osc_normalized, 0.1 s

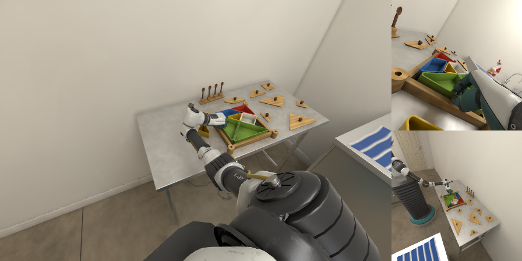R 442 -566 909, -12 -38 -92, -32 -86 40, 0, tips 14 40 124, 23 53 126, 6 54 125, -10 43 56, -22 42 51. Base. Head -40 46. Camera 55 -56 1530, 53 -44 -72, -64 -77 0

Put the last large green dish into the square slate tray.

[0.000, -0.002, 0.004, 0.000, 0.000, 0.000, 1.00, -0.007, -0.044, 0.012, 0.006, 0.025, 0.012, 0.000, 0.025, 0.012, 0.000, 0.000, 0.000, 0.000, 0.000, 0.000, 0.000, 0.000, 0.000, 0.000, 0.000]
